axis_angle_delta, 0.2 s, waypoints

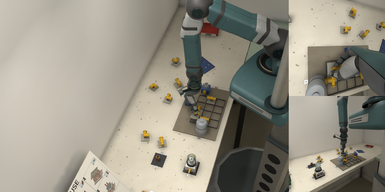R 300 196 867, -56 22 -80, 74 -29 -60, 5, tips 15 33 125, 16 61 125, 7 45 65. Base. Camera -383 1043 2315, 50 -40 -77, -71 -70 -9

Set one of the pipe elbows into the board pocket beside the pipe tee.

position: 0.0 -0.2 -2.1; rotation: -0.07 0.07 1.00 0.5; gripper: 0.0; thumb: 0.1 0.6 -0.2; index: 0.1 -0.6 -0.2; middle: 0.0 0.0 0.0
base: 0.0 0.0 0.1
